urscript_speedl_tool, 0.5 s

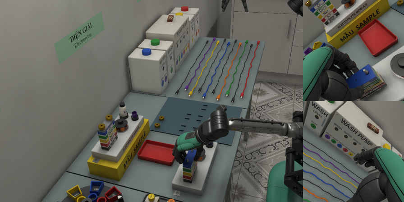R 389 590 1679, 0 100 0, -94 0 35, 96, tips 15 -12 123, 21 106 124, 4 106 125, -13 107 122, -28 104 102. L 65 800 829, 2 100 6, 90 1 -43, 25, tips 15 -26 124, 22 -66 126, 4 -66 125, -13 -65 121, -27 -63 109. Base. Camera 929, -5 56 83, 100 8 0

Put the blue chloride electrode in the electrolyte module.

speedl(in_tool([0.000, 0.000, 0.000, 0.00, 0.00, 0.00]), a=5) # right
rq_move(0) # right
set_thumb([0.000, 0.000, 0.000]) # right
set_index([0.000, 0.000, 0.000]) # right
set_middle([0.000, 0.000, 0.000]) # right
set_ring([0.000, 0.000, 0.000]) # right
set_little([0.000, 0.000, 0.000]) # right
speedl(in_tool([0.001, 0.001, -0.005, 0.00, 0.00, 0.00]), a=5) # left
rq_move(177) # left
set_thumb([-0.002, 0.048, 0.011]) # left
set_index([0.001, -0.030, 0.007]) # left
set_middle([0.000, -0.015, 0.004]) # left
set_ring([-0.001, -0.012, 0.001]) # left
set_little([0.000, -0.005, 0.000]) # left
set_base([0.000, 0.000, 0.000])
